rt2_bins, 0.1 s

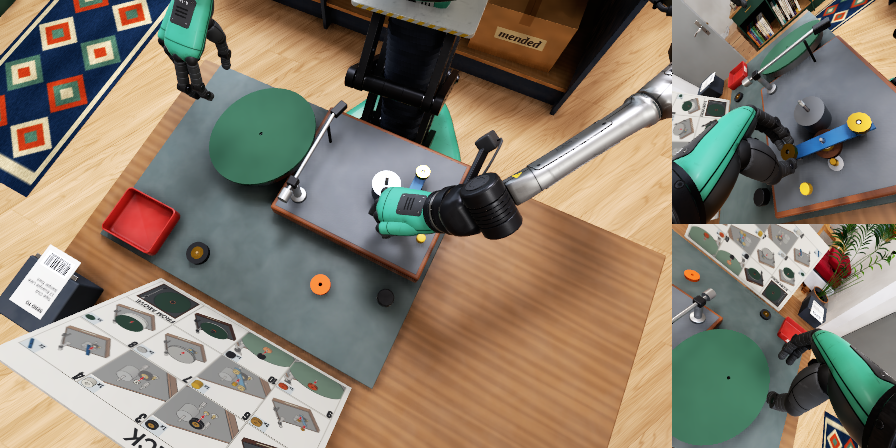R 441 -231 1050, 0 0 -100, 100 -8 0, 50, tips 15 14 124, 24 79 125, 6 79 125, -10 40 66, -22 39 60. L 526 141 944, 0 1 -100, -6 100 1, 17, tips 15 -29 124, 24 -61 126, 7 -60 126, -11 -42 56, -22 -42 51. Base. Camera 745 164 1588, -25 -18 -95, -40 92 -6

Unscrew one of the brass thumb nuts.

0 128 128 128 128 128 128 122 128 128 128 128 128 128 128 128 128 128 128 128 128 128 128 128 128 128 127 128 132 248 128 128 128 128 128 128 128 128 128 128 128 128 128 128 128 128 128 128
